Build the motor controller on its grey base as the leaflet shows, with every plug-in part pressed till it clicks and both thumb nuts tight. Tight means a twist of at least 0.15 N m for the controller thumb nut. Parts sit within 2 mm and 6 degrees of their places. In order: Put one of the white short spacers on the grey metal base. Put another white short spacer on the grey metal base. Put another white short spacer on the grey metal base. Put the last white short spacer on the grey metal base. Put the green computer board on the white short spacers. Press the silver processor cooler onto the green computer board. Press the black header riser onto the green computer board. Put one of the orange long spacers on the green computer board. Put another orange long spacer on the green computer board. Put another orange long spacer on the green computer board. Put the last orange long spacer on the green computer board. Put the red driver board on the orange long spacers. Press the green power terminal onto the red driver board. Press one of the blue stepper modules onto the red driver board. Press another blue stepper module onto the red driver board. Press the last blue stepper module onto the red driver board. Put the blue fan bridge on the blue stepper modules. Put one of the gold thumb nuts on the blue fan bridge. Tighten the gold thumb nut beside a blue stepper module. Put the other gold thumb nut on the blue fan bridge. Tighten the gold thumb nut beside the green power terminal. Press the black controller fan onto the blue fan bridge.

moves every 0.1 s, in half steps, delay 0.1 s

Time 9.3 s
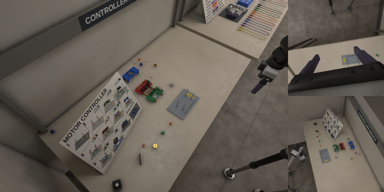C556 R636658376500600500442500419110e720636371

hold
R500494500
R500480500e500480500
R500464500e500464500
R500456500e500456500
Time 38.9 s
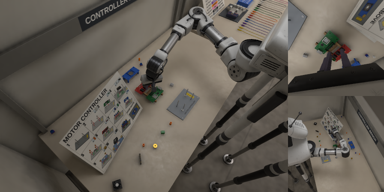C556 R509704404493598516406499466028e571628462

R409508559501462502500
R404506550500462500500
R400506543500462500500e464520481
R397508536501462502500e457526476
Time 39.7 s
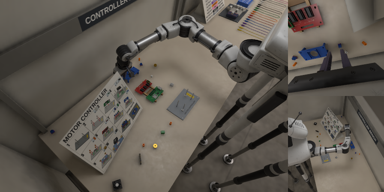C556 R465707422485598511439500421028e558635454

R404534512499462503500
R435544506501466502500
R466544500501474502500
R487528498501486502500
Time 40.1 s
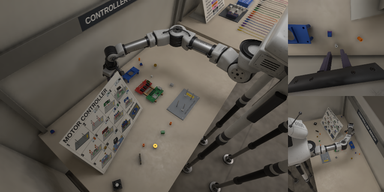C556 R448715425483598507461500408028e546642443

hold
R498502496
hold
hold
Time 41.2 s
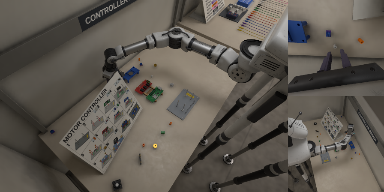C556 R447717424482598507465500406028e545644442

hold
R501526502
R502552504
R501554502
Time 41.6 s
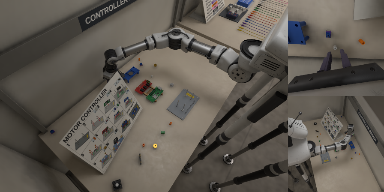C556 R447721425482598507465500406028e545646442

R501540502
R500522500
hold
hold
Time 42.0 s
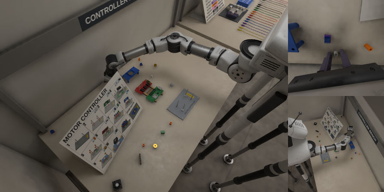C556 R447728425482598507465500406028e545650440

R500500500500498500472
hold
hold
hold
hold
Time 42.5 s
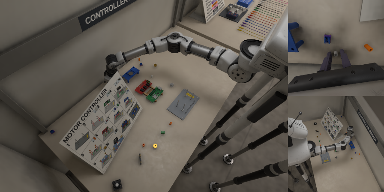C556 R447728425482598506466500406028e545650440

hold
hold
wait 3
R503474501
R513446502
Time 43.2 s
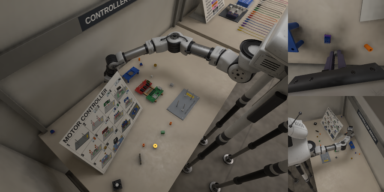C556 R447728425482598506466500406011e545650440

R537428505
R562428505
R582436508
R592446509
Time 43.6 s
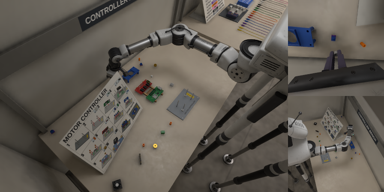C556 R455715426481598507466500406011e552642449

R596454509
R595458507
R578468505
R555478504
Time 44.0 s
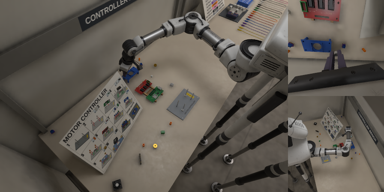C556 R475704428481598507466500406011e568633461

R529488503e528498514
hold
hold
hold
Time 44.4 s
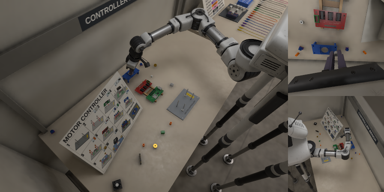C556 R483701429482598506466500406011e575631465

B499500500
B492502500
B480505500
B466509499
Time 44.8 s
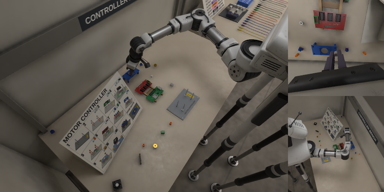C556 R483701428482598506466500406011e576631464

B454512499
B446514499
B443515499
B444515499
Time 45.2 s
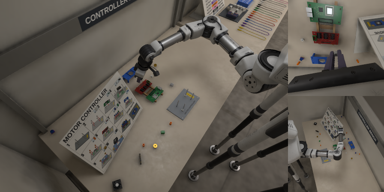C556 R497701410482598506465500406011e587631449

B449514499
B458511499
B470508499
B485504500
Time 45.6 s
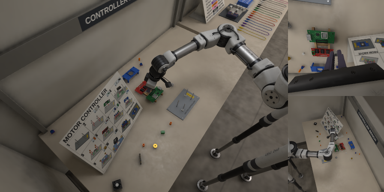C556 R510701393482598507465500406011e602631430

hold
hold
hold
hold
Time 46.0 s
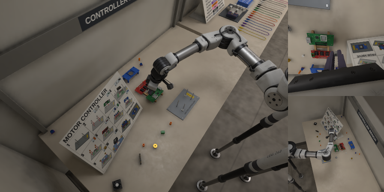C556 R511701392482598506465500406011e604631427

hold
hold
hold
R508498498500514500500
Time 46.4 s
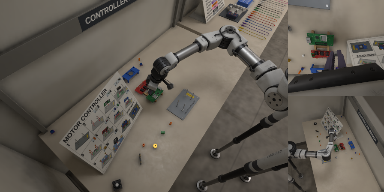C556 R511701392482598506465500406011e604631427

R519498497500530500500
R529496495500536500500
R538496495500538500500
R545494491499538498500
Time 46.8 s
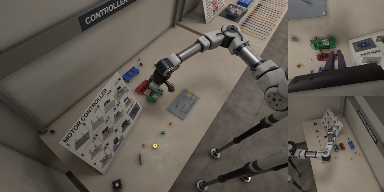C556 R516700391483598510446499416011e605629428

R549494489499536498500
R550494491500536500500
R551494490500538500500
R551494490499538498500
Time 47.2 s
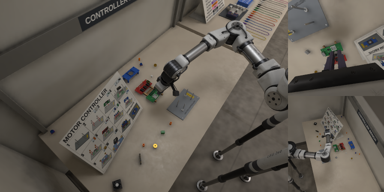C556 R526699389486598514427499432011e610626429

R551494488499536498500
R551494488499536498500
R551492490500536500500
R551494490500536500500
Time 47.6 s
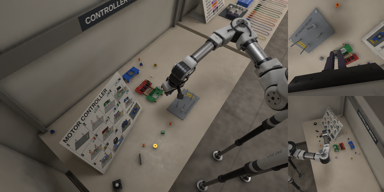C556 R538698387492598517409499458011e615624431

R551496488498538501500
R551502488500538500500
R547510490499536498500e517506506
R536524491499536498500
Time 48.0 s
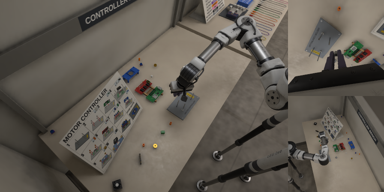C556 R548697385495598518402498482011e620622432

R524532494500536500500
R514530497500532500500
R506524499500526500500
R500514500500514500500
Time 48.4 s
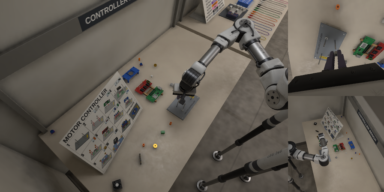C556 R554704384501598518401499511011e620625433

R500504500
hold
hold
hold
hold
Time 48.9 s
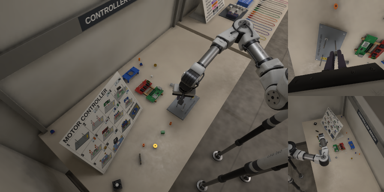C556 R554705384501598518401499514011e620626433

hold
R498500501
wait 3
R500508500500502500500
R501514502
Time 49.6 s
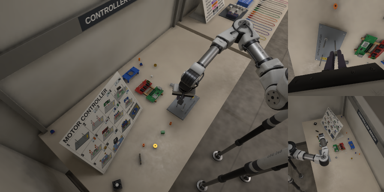C556 R554705384501598518401499514011e620626433

R501514502
R500512500
R500514500
R500518500
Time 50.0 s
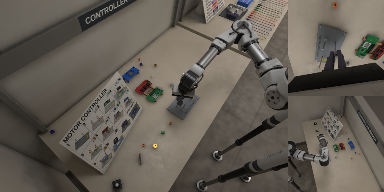C556 R554708384502598518401499515011e619627433

R500536500
R500558500
R498568501
R500566500
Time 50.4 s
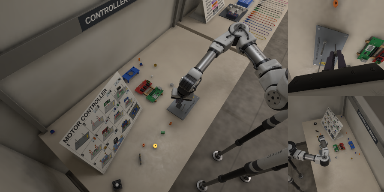C556 R554716384502598518401499515011e618632433

R500548500
R500530500498500501500
R500516500
R500508500
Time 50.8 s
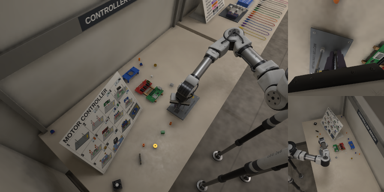C556 R554726384501598518401499515011e616638432

hold
hold
R500502500500500500510
R500502500500500500508
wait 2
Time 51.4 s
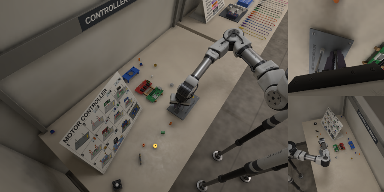C556 R554727384501598518401499515011e616638432

hold
hold
hold
hold
R501474502
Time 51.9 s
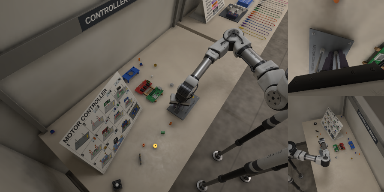C556 R554727384501598518401499515019e616638432

R501444502e513476502
R500418500
R498404501500502500509
R492402514498506501500
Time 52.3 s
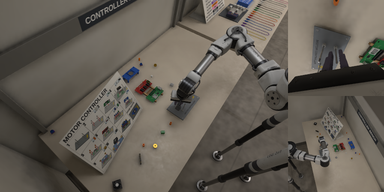C556 R554719384501598518401499515019e618633433

R483412528496508500500
R468450554496512500500
R454490578494516501500
R448512588494518501500
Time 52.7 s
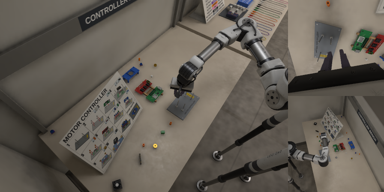C556 R550699391501599516402498521028e623624433

R447518591494516501500
R447518591495516503500
R447518591495518503500
R447518591495516503500
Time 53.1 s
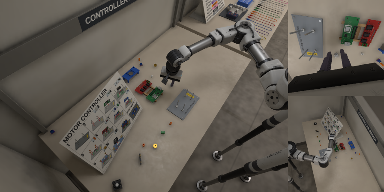C556 R539702410502599510406499534028e622628434

R447520591495516503500
R447520591496516505500
R446522589496516505500
R449534585497516504500
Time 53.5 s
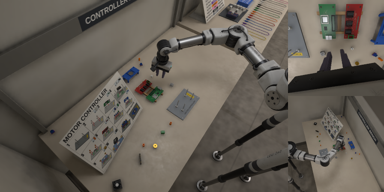C556 R528705427502600506410499544028e616634432

R453546576497516504500
R467552552497516504500
R482548526497512504500
R494530510499506503500
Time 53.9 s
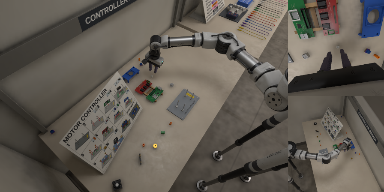C556 R518713444500600502416499555028e606642429

hold
hold
hold
hold
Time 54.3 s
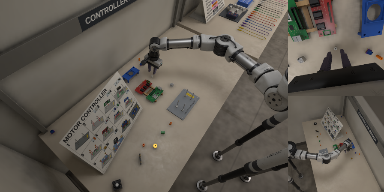C556 R516718446499600501419499558028e605644428

R499526498
R499550498
R502554499
R500540500
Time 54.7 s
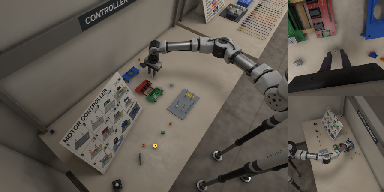C556 R516725446499600501419499558028e605647428

R500522500
hold
hold
R500500500500500500472
hold
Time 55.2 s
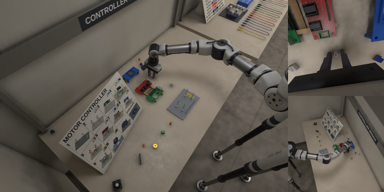C556 R516729446499600501419499558028e604650427

hold
hold
hold
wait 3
R503474498
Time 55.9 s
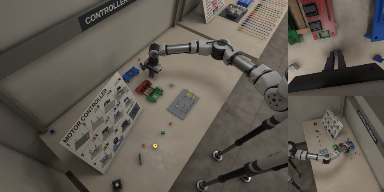C556 R516729446499600501419499558011e604650427

R510448492
R530434476500502500500
R552436458
R568446446e577466528
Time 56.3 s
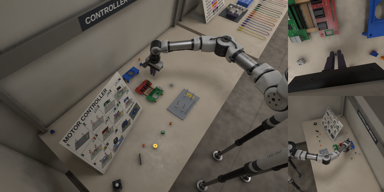C556 R518722445499600501419498558011e609644430

R578460439499502498500e583472522
R581470435e580474517
R582472434497502499500e580476513
R582472434497502499500e576478508
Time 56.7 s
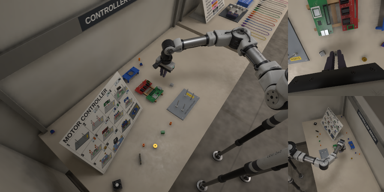C556 R533711433498600502420498559011e627637435

R581472435499502498500
R581474435499502498500
R582474434
R582474434497502499500
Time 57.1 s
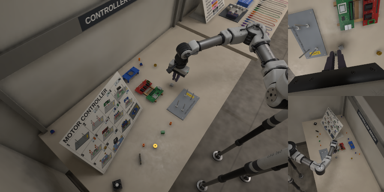C556 R553704418498600502420498561011e643632436

R581474435
R579486436499502498500
R574502440499502498500
R550522458
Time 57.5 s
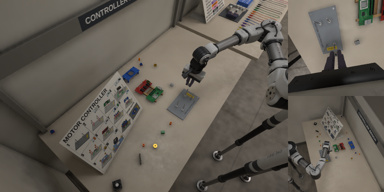C556 R571699404499600501421498562011e657627435

R522536478497502499500
R506528494
R502510499
hold
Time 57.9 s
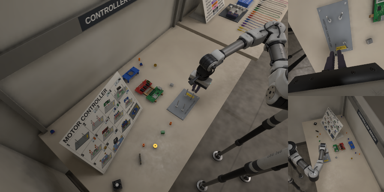C556 R578705398499600500422499563011e661629434

hold
hold
R499508498
R501516497e494514501
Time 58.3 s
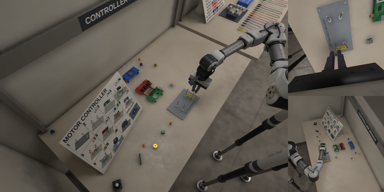C556 R579705398499600500422499563011e661629434

R502516499e496514500
R501512502e497510499
R500512500
R500518500
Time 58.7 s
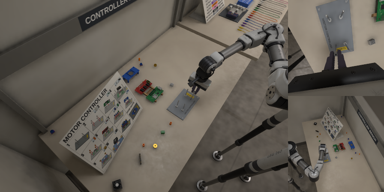C556 R579708398499600500422499562011e661631435

R500538500
R500558500
R500566500
R500564500
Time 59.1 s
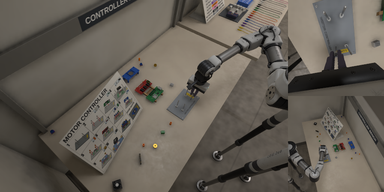C556 R579716398499600500422499562011e660636435

R500548500
R500530500
R500516500
R500506500
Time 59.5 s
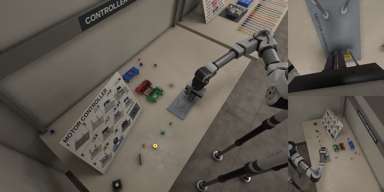C556 R579727398499600500422499562011e658641436

R500502500
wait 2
R500500500500500500510
R500500500500500500508
hold
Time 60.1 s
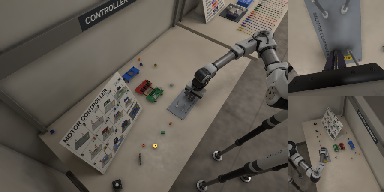C556 R579728398499600500422499562011e658642436

hold
hold
hold
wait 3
R500476500
